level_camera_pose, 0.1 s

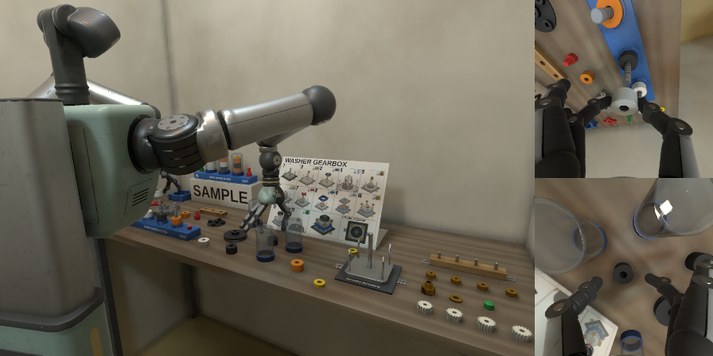R 4 408 1003, 0 99 -14, -95 -5 -31, 61, tips 0 -41 145, 23 101 131, 0 38 147, -23 102 129. L -443 311 1182, -13 95 29, -84 5 -54, 32, tips 0 27 145, 23 -80 144, 0 -23 147, -23 -86 142. Base. Camera 1291, -1 22 97, 100 3 0
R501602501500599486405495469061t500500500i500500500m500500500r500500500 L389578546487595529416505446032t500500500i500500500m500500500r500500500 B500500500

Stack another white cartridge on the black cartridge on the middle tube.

R501602501500599486405496469061i500503497r500500501 L390578544487595529416505446017t500494499m500509498r500496497
